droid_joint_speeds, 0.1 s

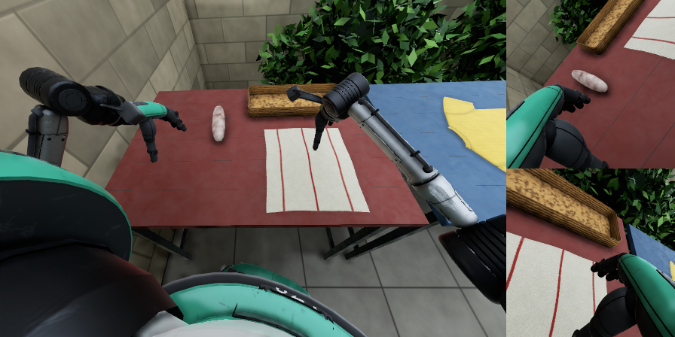R joints 58 14 -56 90 21 -87 53, 572 0 115, 0 0 -100, 100 0 0, 96, tips 15 -12 123, 21 106 124, 4 106 125, -13 107 122, -28 104 102. L joints -15 36 42 144 54 -96 9, 336 365 184, 0 0 -100, -100 0 0, 96, tips 15 12 123, 21 -106 124, 4 -106 125, -13 -107 122, -28 -104 102. Torso joints 269. Base. Camera 114 29 513, 53 24 -81, 36 -93 -4

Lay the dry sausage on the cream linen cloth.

[0.00, 0.00, 0.00, 0.00, 0.00, 0.01, 0.00, 0.00, 0.000, 0.000, 0.000, 0.000, 0.000, 0.000, 0.000, 0.000, 0.000, 0.000, 0.000, 0.000, 0.000, 0.000, 0.000, 0.29, 0.01, -0.28, -0.30, 0.08, 0.02, -0.30, 0.00, 0.000, 0.000, 0.000, 0.000, 0.000, 0.000, 0.000, 0.000, 0.000, 0.000, 0.000, 0.000, 0.000, 0.000, 0.000, 0.001, 0.000, 0.000, 0.00]
